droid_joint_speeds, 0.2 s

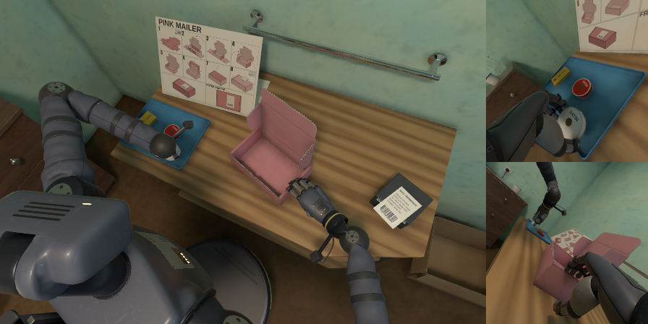R joints 32 60 -54 106 132 -35 -85, 460 -125 65, 20 55 -81, 15 80 58, 60, tips 15 9 125, 21 84 125, 4 85 125, -13 85 122, -27 87 109. L joints 93 65 -121 138 55 -105 159, 339 340 58, 0 -1 -100, -14 -99 1, 57, tips 15 -10 124, 21 -83 125, 4 -82 125, -13 -76 122, -27 -78 109. Torso joints 627. Base. Camera 203 -248 945, 26 35 -90, 62 -78 -12

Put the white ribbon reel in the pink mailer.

[0.00, -0.01, 0.00, -0.02, 0.01, -0.01, -0.01, 0.52, 0.000, 0.000, 0.000, 0.000, 0.000, 0.000, 0.000, 0.000, 0.000, 0.000, 0.000, 0.000, 0.000, 0.000, 0.000, 0.25, -0.33, 0.51, 0.23, 0.83, -0.47, 0.29, 0.56, 0.000, 0.000, 0.000, 0.000, 0.000, 0.000, 0.000, 0.000, 0.000, 0.000, 0.000, 0.000, 0.000, 0.000, 0.000, 0.000, 0.000, 0.000, 0.00]
